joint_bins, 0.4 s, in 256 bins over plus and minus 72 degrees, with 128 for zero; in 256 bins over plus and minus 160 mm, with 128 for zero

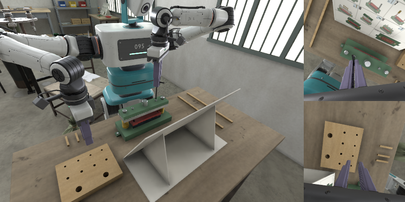R joints 127 61 -125 113 -75 82 126, 410 -309 108, 0 -1 -100, -99 -17 0, 25. L joints 118 17 -87 110 119 -91 -44, 314 13 212, 0 0 -100, 68 -74 0, 4. Torso joints 309. Base. Camera 836 -284 539, -72 38 -58, 44 90 4

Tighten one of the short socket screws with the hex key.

128 128 128 128 128 128 128 51 143 128 113 128 138 140 211 0 128 128 128 128
